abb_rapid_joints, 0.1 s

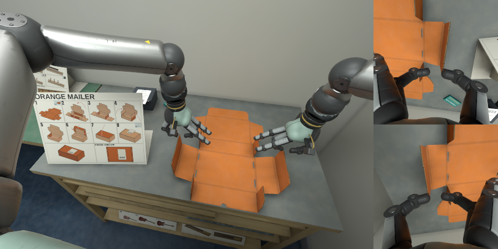R joints 106 39 -116 94 -70 15 51, 567 -229 158, -1 9 -100, -6 99 9, 19, tips 0 -20 129, 23 100 132, 0 18 131, -23 103 129. L joints 105 30 -114 97 -68 13 70, 547 140 155, -1 -9 -100, -5 100 -8, 20, tips 0 20 129, 23 -101 130, 0 -18 131, -23 -101 131. Torso joints 807. Base. Camera 134 18 684, 66 16 -73, 24 -97 0
T_ROB_R: MoveAbsJ [106.3,39.0,-116.1,93.6,-69.5,14.6,51.1], vmax, fine, tool0;
T_ROB_R: g_MoveTo 19.4;
T_ROB_R: Set_thumb [0.0,-19.6,128.7];
T_ROB_R: Set_index [23.0,99.7,131.7];
T_ROB_R: Set_middle [0.0,17.6,130.7];
T_ROB_R: Set_ring [-23.0,102.7,128.9];
T_ROB_L: MoveAbsJ [105.2,30.1,-113.7,97.2,-68.1,13.4,69.6], vmax, fine, tool0;
T_ROB_L: g_MoveTo 20.4;
T_ROB_L: Set_thumb [0.0,19.8,128.7];
T_ROB_L: Set_index [23.0,-101.3,130.4];
T_ROB_L: Set_middle [0.0,-18.4,130.8];
T_ROB_L: Set_ring [-23.0,-101.1,130.6];
Set_torso [807.4];
Set_base [0.0,0.0,0.0];

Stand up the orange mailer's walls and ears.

T_ROB_R: g_MoveTo 19.9;
T_ROB_R: Set_thumb [0.0,-19.5,128.8];
T_ROB_R: Set_index [23.0,103.5,128.0];
T_ROB_R: Set_middle [0.0,17.8,130.8];
T_ROB_R: Set_ring [-23.0,103.1,128.5];
T_ROB_L: g_MoveTo 28.0;
T_ROB_L: Set_thumb [0.0,27.3,136.2];
T_ROB_L: Set_index [23.0,-98.8,132.4];
T_ROB_L: Set_middle [0.0,-25.8,137.3];
T_ROB_L: Set_ring [-23.0,-98.6,132.6];
